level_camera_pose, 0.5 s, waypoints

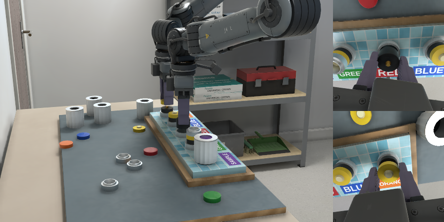R -3 376 1379, 0 100 0, -24 0 97, 37. L 43 378 1194, 0 100 0, 1 0 100, 37. Base. Camera 474, 0 29 96, 100 1 0
R499594595500600500476500597037 L511594548500600500501500600037 B500500500

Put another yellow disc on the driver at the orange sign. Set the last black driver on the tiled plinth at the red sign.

R500595595500600500476500597029 L511595548500600500501500600029
